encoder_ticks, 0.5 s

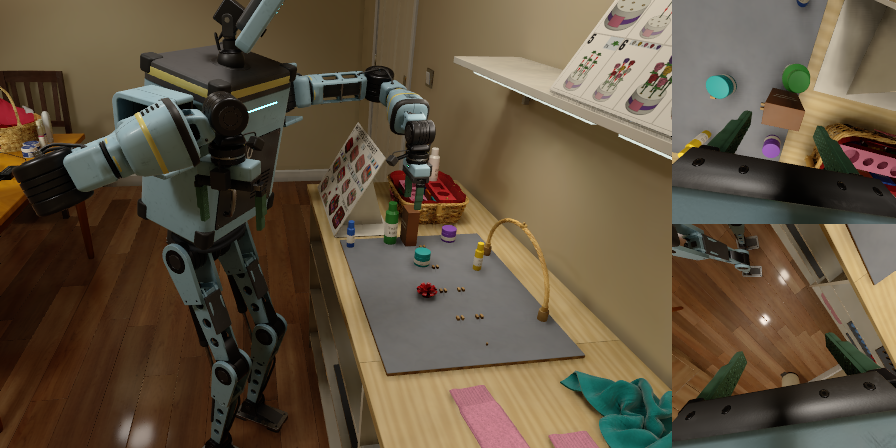R joints 97 81 -62 132 -75 107 -47, 297 -364 1140, 0 0 -100, 99 17 0, 110. L joints 110 51 -110 101 92 -75 85, 467 288 975, 0 0 -100, -59 81 0, 86. Torso joints 499. Base. Camera 866 -1081 1576, -39 81 -44, 90 44 3
3153,2975,1340,3547,1197,3269,1512,110,3296,2630,792,3201,3096,1196,3020,86,499,0,0,2048

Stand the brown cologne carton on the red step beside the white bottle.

3153,2975,1340,3547,1197,3269,1512,110,3276,2623,788,3195,3082,1213,3025,86,499,0,0,2048
